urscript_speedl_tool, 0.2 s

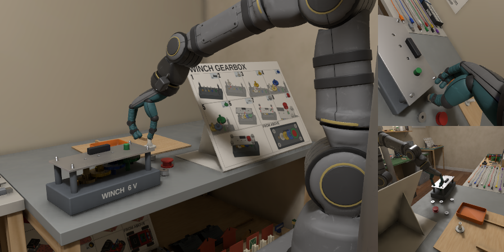R -105 180 770, 1 100 0, -88 1 48, 22, tips 13 23 104, 20 57 106, 5 58 105. Base. Camera 290, 0 20 98, 100 1 0

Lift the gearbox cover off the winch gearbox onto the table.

speedl(in_tool([0.205, 0.076, -0.021, 0.00, 0.01, 0.63]), a=5)
rq_move(178)
set_thumb([-0.002, -0.013, 0.007])
set_index([0.000, 0.006, 0.004])
set_middle([0.000, 0.000, 0.000])
set_base([0.000, 0.000, 0.00])
